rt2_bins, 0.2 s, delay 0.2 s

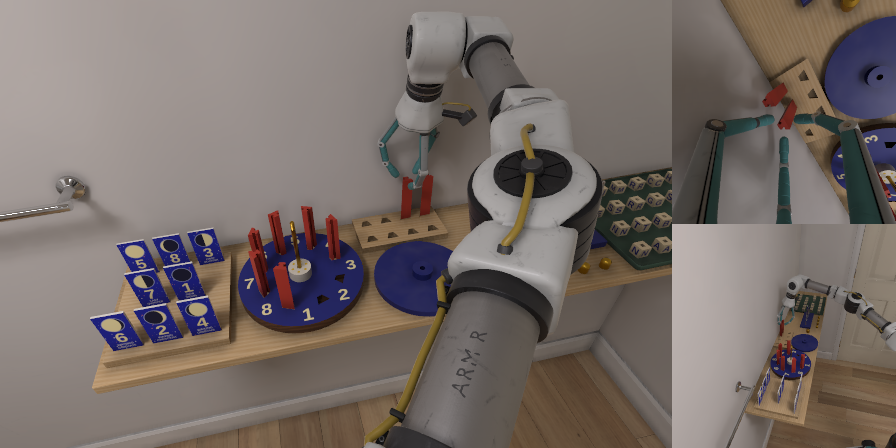R 749 -567 130, 25 -2 -97, -41 90 -13, 35, tips 0 -24 200, 21 12 200, -20 12 199. Base. Camera 101 -262 592, 75 -17 -64, -27 -96 -7

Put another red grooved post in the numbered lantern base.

0 129 129 122 128 128 128 227 128 131 128 126 127 128 130 126 128 128 128 128
